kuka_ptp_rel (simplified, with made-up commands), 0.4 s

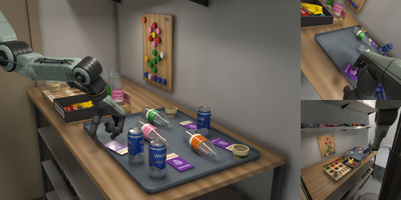R joints 98 35 59 22 -89 -76, 59 -605 51, -23 9 -97, 90 -36 -25, 38, tips 20 17 139, 20 96 140, 8 52 90, -13 48 79. Torso joints 693. Base. Camera -825 -1163 523, 87 38 -31, 40 -92 0

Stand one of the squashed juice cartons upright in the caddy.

PTP_REL {A1 -0.33, A2 -0.14, A3 -2.69, A4 -0.09, A5 3.13, A6 -1.49}
GRIP(38.0)
